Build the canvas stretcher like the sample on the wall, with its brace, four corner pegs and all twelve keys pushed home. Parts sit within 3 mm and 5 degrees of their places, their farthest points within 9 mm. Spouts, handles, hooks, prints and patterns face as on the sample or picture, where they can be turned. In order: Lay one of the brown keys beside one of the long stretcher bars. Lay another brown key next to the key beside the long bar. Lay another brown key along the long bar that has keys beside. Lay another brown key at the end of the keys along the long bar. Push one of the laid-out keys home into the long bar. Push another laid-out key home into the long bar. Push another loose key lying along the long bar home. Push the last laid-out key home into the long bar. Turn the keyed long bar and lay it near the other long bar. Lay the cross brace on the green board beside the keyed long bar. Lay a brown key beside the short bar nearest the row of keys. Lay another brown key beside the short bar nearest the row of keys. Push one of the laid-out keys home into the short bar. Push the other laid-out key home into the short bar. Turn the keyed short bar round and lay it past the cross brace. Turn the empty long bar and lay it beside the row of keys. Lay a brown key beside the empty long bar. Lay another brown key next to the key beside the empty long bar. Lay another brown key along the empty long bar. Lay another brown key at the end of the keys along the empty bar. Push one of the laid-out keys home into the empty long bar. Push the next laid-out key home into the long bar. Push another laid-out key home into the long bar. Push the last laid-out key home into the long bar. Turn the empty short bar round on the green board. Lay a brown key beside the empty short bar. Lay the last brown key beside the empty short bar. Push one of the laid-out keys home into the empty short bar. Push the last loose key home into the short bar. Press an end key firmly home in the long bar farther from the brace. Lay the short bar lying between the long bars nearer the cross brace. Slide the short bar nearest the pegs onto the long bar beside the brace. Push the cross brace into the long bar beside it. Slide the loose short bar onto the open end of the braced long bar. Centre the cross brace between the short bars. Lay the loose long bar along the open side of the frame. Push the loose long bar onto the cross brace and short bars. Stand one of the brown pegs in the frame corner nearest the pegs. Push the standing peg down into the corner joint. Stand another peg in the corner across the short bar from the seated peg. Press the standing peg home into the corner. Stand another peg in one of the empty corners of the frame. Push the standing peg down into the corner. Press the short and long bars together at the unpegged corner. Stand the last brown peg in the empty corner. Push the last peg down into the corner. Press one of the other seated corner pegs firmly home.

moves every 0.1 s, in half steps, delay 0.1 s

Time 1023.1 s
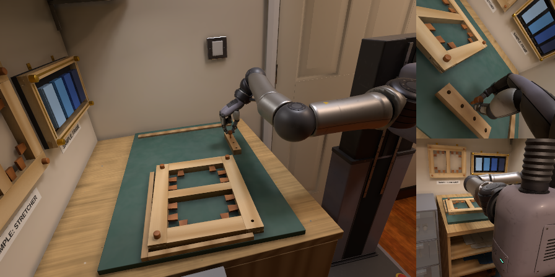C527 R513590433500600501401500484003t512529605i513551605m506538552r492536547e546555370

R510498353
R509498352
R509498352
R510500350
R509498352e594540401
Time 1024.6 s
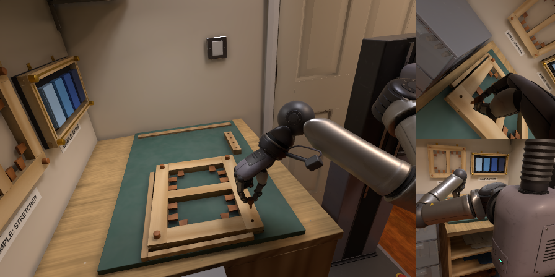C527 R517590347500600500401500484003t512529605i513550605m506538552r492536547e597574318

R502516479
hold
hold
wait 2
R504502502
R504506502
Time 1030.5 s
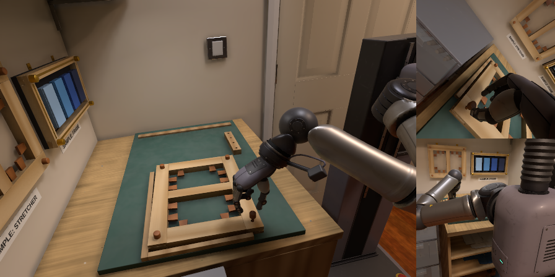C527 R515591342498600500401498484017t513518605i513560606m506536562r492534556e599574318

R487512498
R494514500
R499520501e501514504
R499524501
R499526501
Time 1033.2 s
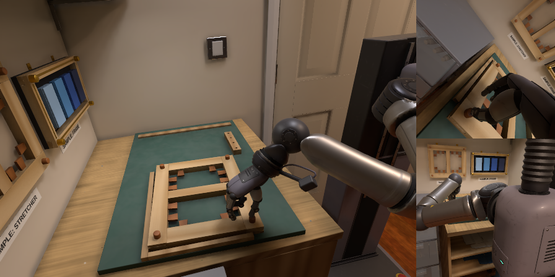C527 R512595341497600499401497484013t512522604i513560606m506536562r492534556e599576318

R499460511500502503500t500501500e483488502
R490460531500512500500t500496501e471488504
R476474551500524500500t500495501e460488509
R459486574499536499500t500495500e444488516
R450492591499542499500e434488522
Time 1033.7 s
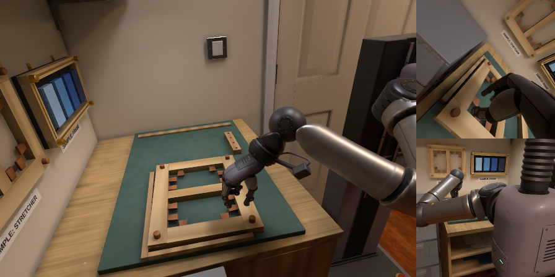C527 R508590348497600500400497494016t512520605i513560606m506536562r492534556e593574320

R445494601500546497500e426488529
R444494605500548497500e423488534
R444494608500548497500e422484539
R444494608500548500500e424488544
R444494605500548500500e425486549
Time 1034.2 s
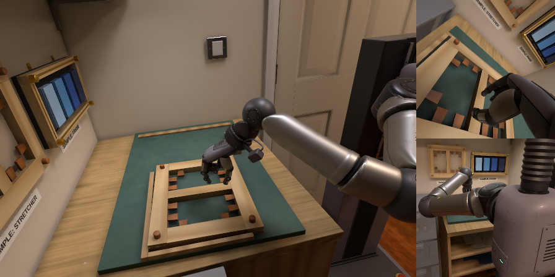C527 R497589369499600500404499527017t512518604i513560606m506536562r492534556e578571326

R445494601500546500500e429484550
R455496584500538500500e441484545
R467496565500528500500e456488537
R483496537500516500500
hold
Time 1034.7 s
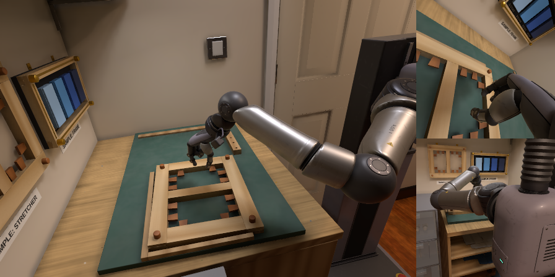C527 R488588384500600499413500549017t512518604i513560606m506536562r492534556e568568334

R500498506
hold
hold
R512500516501496501500
R524502532501492501500
R542506556501484501500
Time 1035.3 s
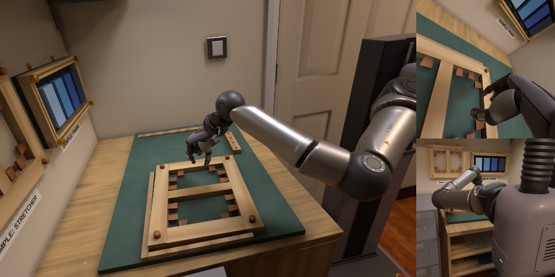C527 R488588387500600500413500550017t512518604i513560606m506536562r492534556e566568335

R556508574503478503500
R565510587503472503500
R568510593503472503500e475494526
R560510581503474503500e473494530
R546510563503480503500e477498526
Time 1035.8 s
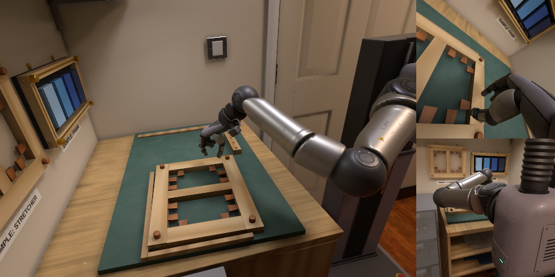C527 R498590401498600501407498537017t512518604i513560606m506536562r492534556e564567337

R531516540501486501500
R519522521
R510518508
R506510503500500500500
hold
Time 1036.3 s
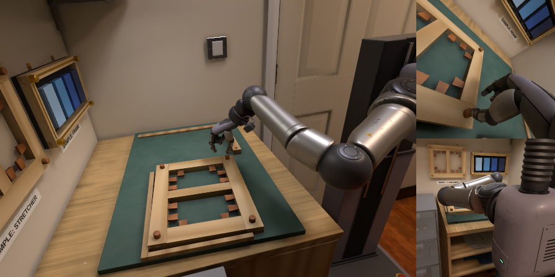C527 R504594409497600501404497528017t512518604i513560606m506536562r492534556e561566340

hold
hold
R501504499
R501510499
R500514500
R500514500
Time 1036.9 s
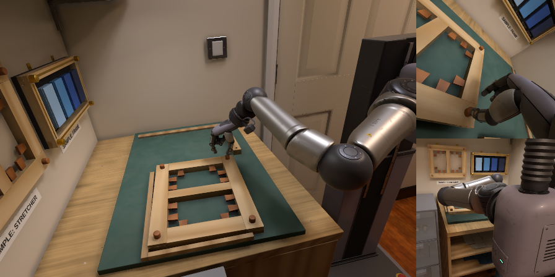C527 R504595409497600501404497528018t512518604i513560606m506536562r492534556e561566340

R499516501
R497520500
Rt500501501
hold
hold
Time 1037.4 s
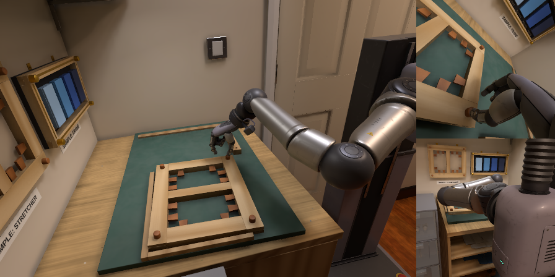C527 R504596410497600501404497528019t513517604i513560606m506536562r492534556e561566341

R499510499t500502501
R501502499t500503501
R501488499
R499474499500502503500
R489462497500512500500
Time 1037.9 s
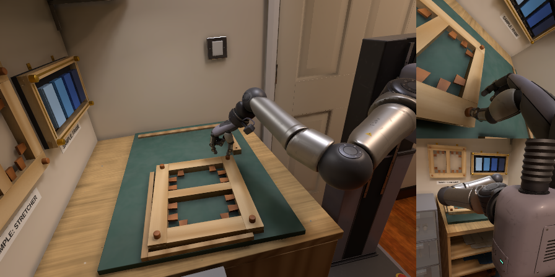C527 R504595409497600501404497528016t513519605i513560606m506536562r492534556e561566341

R481458493499524499500t500500499
R476462492499528496500t500499499
R476472492499526496500
R483482493
R492490497t500499500
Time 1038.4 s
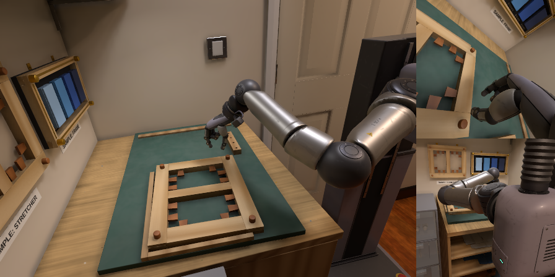C527 R499588408500600500410500543017t513519604i513560606m506536562r492534556e560565341

R499494499500504500500
hold
hold
hold
R500496479500502500500
R498496453500504500500
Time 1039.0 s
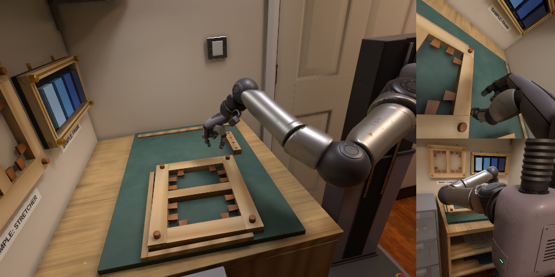C527 R499588408500600500410500544017t513519604i513560606m506536562r492534556e560565341

R497494419500506500500e539518459
R495492394500508500500e551524452
R493490376500510500500e558528451
R491490368500512500500e559522452
R493490367500512500500e556516458
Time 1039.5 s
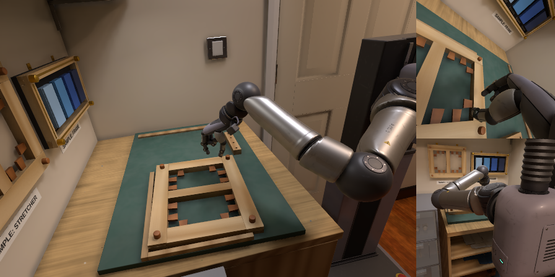C527 R498586392500600500412500548017t513519604i513560606m506536562r492534556e568569334

R493490364500512500500e553514463
R494488365499512501500e544510471
R494490365499512501500e539508475
R493490367500512500500e529502482
R491490365500512500500e523496484
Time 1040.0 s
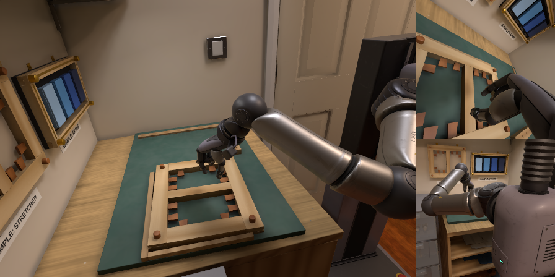C527 R496584362500600500417500556017t513519604i513560606m506536562r492534556e580572325

R491488365500512500500e516490488
R493488367499512501500e508482490
R494490368499512501500e505478493
R495490375499510501500e494474497
R495492396500508500500
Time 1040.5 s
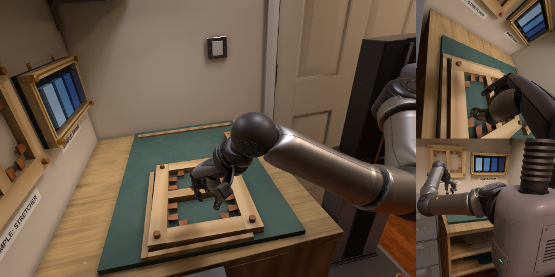C527 R494583335500600500422500563017t513519604i513560606m506536562r492534556e581568323

R495492423500506500500
R499494455
R500496479499502501500
hold
hold
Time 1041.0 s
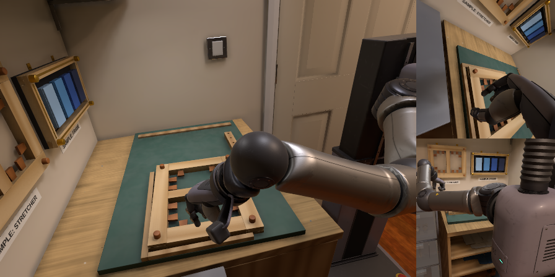C527 R493582322500600500425500566017t513519604i513560606m506536562r492534556e580565324

hold
hold
R518484508t500492500i500508500
R536468513t500484500i500516500
R556452520t500477500i500523500e535504482
R568440522t500478499i500521498e536502481
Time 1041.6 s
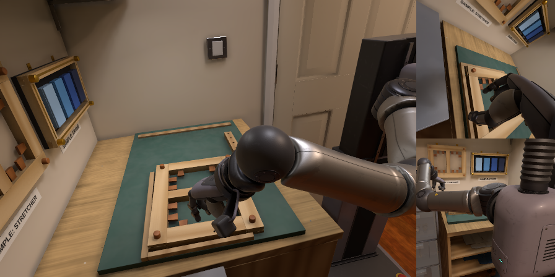C527 R496579323500600500425500566033t512508605i513572606m506536562r492534556e582565323

R575434526
R578432527e546486477
R579430528e552470474
R578432527e559456473
R567440523t500499500e555452477
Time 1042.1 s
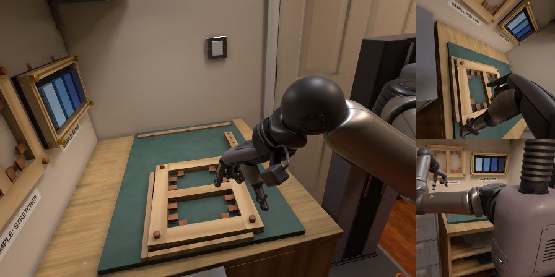C527 R512565328500600500425500566060t512490603i513589604m506536562r492534556e593562317

R553454520
R533470513
R518484508
hold
hold
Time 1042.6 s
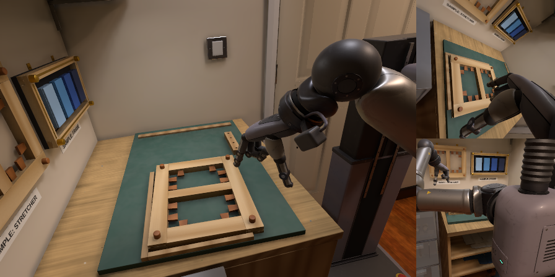C527 R519559331500600500425500566061t512489603i513589604m506536562r492534556e599557315

hold
hold
hold
hold
hold
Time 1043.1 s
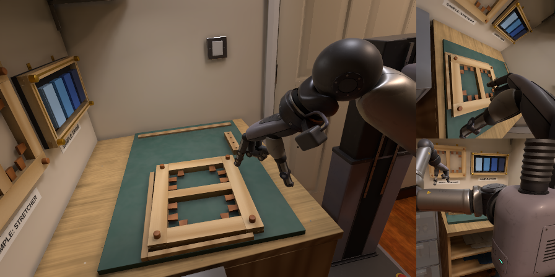C527 R519559331500600500425500566061t512489603i513589604m506536562r492534556e599557315

hold
hold
hold
hold
hold
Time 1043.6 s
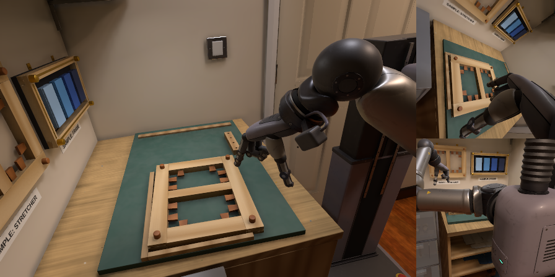C527 R519559331500600500425500566061t512489603i513589604m506536562r492534556e599557315

done
